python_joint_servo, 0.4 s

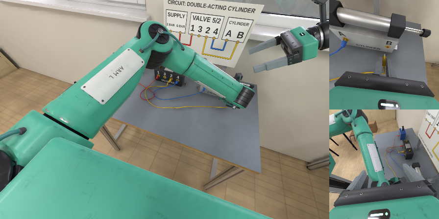R joints 65 36 -33 97 -71 89 -33, 590 -128 343, -5 82 -56, 100 4 -4, 110. L joints 98 -8 -121 78 -124 61 103, 688 -143 61, 69 -2 -73, -4 -100 -1, 12. Torso joints 586. Base. Camera 128 23 570, 58 20 -79, 33 -95 0
right.servo_j([1.137, 0.621, -0.570, 1.693, -1.241, 1.561, -0.573])
right.gripper.move(0.110)
left.servo_j([1.715, -0.136, -2.119, 1.365, -2.160, 1.063, 1.796])
left.gripper.move(0.012)
torso.move(0.586)
base.move(0.000, 0.000, 0.000)

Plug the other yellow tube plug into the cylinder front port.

left.servo_j([1.688, -0.151, -2.120, 1.298, -2.163, 1.024, 1.754])
left.gripper.move(0.000)
